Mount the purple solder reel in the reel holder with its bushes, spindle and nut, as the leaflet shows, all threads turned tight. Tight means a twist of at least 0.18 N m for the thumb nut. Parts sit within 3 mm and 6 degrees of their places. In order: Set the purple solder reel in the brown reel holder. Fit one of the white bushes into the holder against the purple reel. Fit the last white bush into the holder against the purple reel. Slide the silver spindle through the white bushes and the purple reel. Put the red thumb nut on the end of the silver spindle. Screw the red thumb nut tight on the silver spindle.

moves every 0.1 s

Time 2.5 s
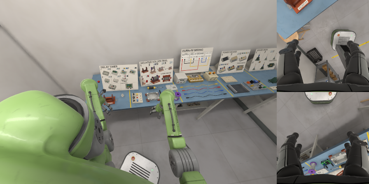C551 R545671326500600500410500543126t518426647i518574647m482574647r482426647e550625251 L433658335500600500590500457126t518574647i518426647m482426647r482574647e461620267 E526551

R501499499 L500499499
R509499498500505502500t500506500i500494500m500494500r500506500
R523499497500512506500t500512500i500489500m500489500r500511500
R538500496500519510500t500511500i500489500m500489500r500511500 L501499498
R548499496500525513500t500509499i500489499m500489499r500510499
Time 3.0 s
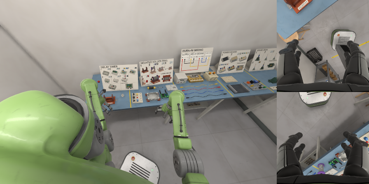C551 R556671325490599501421491560108t518438647i518562647m482562647r482438647e555624250 L433658335500600500590500457126t518574647i518426647m482426647r482574647e461620267 E526551

R553499495501528514500t500506500i500491500m500491500r500509500
R555500492501529514500t500505500i500496500m500496500r500504500
R555500490501529515500t500501500i500498500m500498500r500502500
R555500489501529515500t500506501i500482500m500482500r500517500
R554501488502529514500t500498500i500498500m500498500r500502500
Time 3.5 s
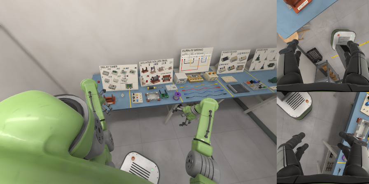C551 R581671323468594512462476589092t518444647i518552647m482552647r482447647e567622246 L433658335500600500590500457126t518574647i518426647m482426647r482574647e461620267 E526551

R553502485503529513500t500501500i500499500m500499500r500501500
R554503482503529513500t500500499i500507499m500507499r500493499e520504487
R553503479504528513500e519505486
R553502476505529513500t500501500i500503500m500503500r500498500e517504484
R552502472505529513500e515503481
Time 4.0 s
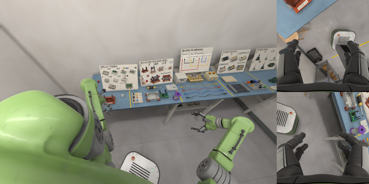C551 R612672313458581541526467591092t518446647i518554647m482554647r482446647e577623239 L433658335500600500590500457126t518574647i518426647m482426647r482574647e460619267 E526551

R551501468506529513500e513503480
R551500466507529513500e512503479
R550499462508529512500e510503479
R549498459508529512500e509503478
R546499455508528511500e506504478
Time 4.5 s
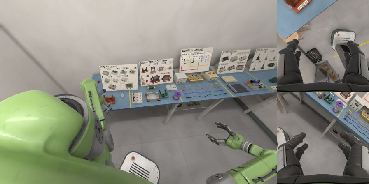C551 R639671294470564571575469559092t518446647i518554647m482554647r482446647e584624228 L433658335500600500590500457126t518574647i518426647m482426647r482574647e460619267 E526551

R545500451509528511500e504504477
R542500447510528510500e502504477
R538501445510528510500e500505477
R535503443511527510500
R532504441511527509500
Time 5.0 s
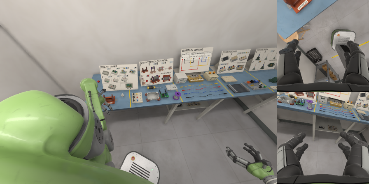C551 R662671266500545589598481510092t518446647i518554647m482554647r482446647e586626217 L433657335500600500590500457126t518574647i518426647m482426647r482574647e460619268 E526551

R530505440511526508500
R528506440511525507500
R525505443510524507500
R522505449509521506500
R517504459507517505500
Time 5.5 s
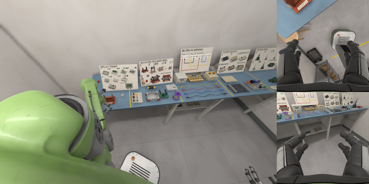C551 R677674237533531589594496466092t518446647i518554647m482554647r482446647e587628206 L433657335500600500590500457126t518574647i518426647m482426647r482574647e460619268 E526551

R513503470505513503500
R507501483502508502500
R502500493
R499500499500501500500
hold
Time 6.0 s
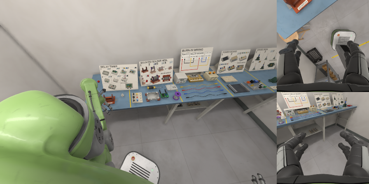C551 R680674230541529586590500457092t518446647i518554647m482554647r482446647e588628203 L433657335500600500590500457126t518574647i518426647m482426647r482574647e460619268 E526551

hold
B503502504
B509507513
B518515527
B528523540
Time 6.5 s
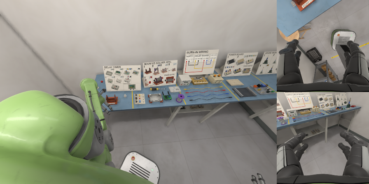C551 R679675232541528587590501457092t518446647i518554647m482554647r482446647e587628203 L432657337500600501590501457126t518574647i518426647m482426647r482574647e460619270 E526551

B536531551
B542537560
B546541568
B549543573
B549544574
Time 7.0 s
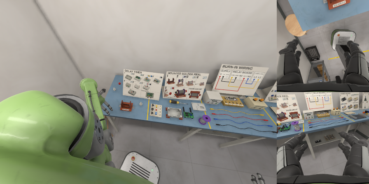C551 R679675230541529586590500457092t518446647i518554647m482554647r482446647e587628197 L432657335500600500590500457126t518574647i518426647m482426647r482574647e462619265 E526551

B548544573
B546542569
B542537562
B537532554
B530525544
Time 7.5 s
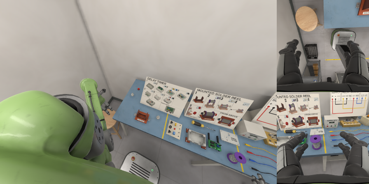C551 R680674229541529586590500457092t518446647i518554647m482554647r482446647e588628198 L433658334500600499590500457126t518574647i518426647m482426647r482574647e462619264 E526551

B522518532
B512510517
hold
hold
hold
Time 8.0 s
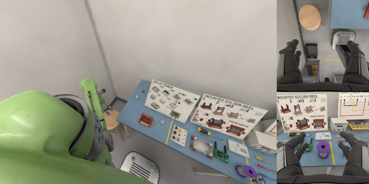C551 R680674230542528586590500457092t518446647i518554647m482554647r482446647e588628203 L433657335500600500590500457126t518574647i518426647m482426647r482574647e461619268 E526551

hold
hold
hold
hold
hold
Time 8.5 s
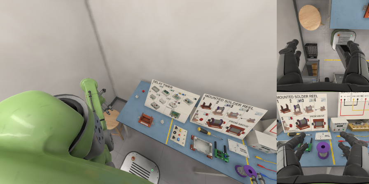C551 R680674230541529586590500457092t518446647i518554647m482554647r482446647e588628203 L433657335500600500590500457126t518574647i518426647m482426647r482574647e460619267 E526551

hold
hold
hold
R499503500e500503500 L499504500e500503500
R499509501e500510500 L499510501e500510500
